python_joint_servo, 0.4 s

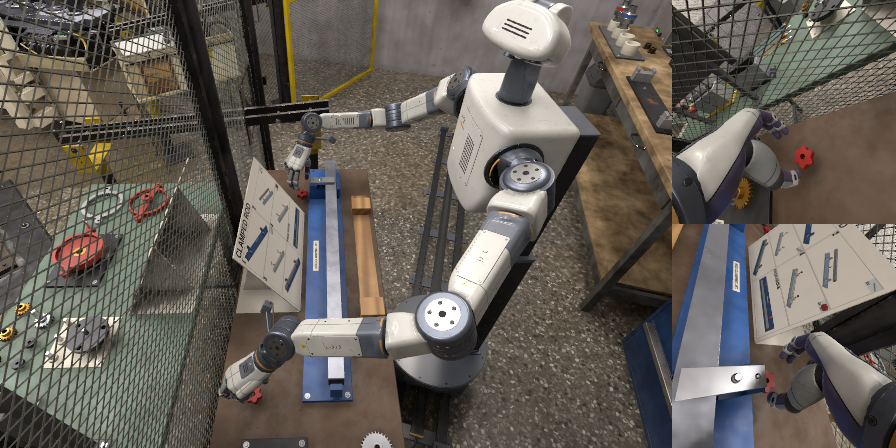R joints 31 41 -26 77 75 -69 -51, 584 -298 73, 0 0 -100, 54 84 0, 56, tips 15 12 125, 24 83 125, 6 83 125, -10 40 66, -21 39 60. L joints 67 52 -88 63 56 -40 47, 677 458 76, -1 0 -100, -95 -32 1, 59, tips 15 -10 124, 24 -83 126, 6 -84 125, -10 -41 66, -21 -39 59. Torso joints 835. Base. Camera 485 804 985, -2 -69 -72, -100 2 1
right.servo_j([0.547, 0.711, -0.460, 1.352, 1.310, -1.207, -0.888])
right.gripper.move(0.056)
right.move_thumb(0.015, 0.012, 0.125)
right.move_index(0.024, 0.083, 0.125)
right.move_middle(0.006, 0.083, 0.125)
right.move_ring(-0.010, 0.040, 0.066)
right.move_little(-0.021, 0.039, 0.060)
left.servo_j([1.167, 0.905, -1.528, 1.098, 0.979, -0.705, 0.829])
left.gripper.move(0.059)
left.move_thumb(0.015, -0.010, 0.124)
left.move_index(0.024, -0.083, 0.126)
left.move_middle(0.006, -0.084, 0.125)
left.move_ring(-0.010, -0.041, 0.066)
left.move_little(-0.021, -0.039, 0.059)
torso.move(0.835)
base.move(0.000, 0.000, 0.000)

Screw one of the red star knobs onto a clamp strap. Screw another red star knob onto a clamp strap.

right.servo_j([0.526, 0.680, -0.467, 1.287, 1.302, -1.160, -0.948])
right.gripper.move(0.058)
right.move_thumb(0.015, 0.010, 0.125)
right.move_middle(0.006, 0.084, 0.125)
left.servo_j([1.108, 0.858, -1.524, 1.018, 0.955, -0.638, 0.841])
left.gripper.move(0.058)
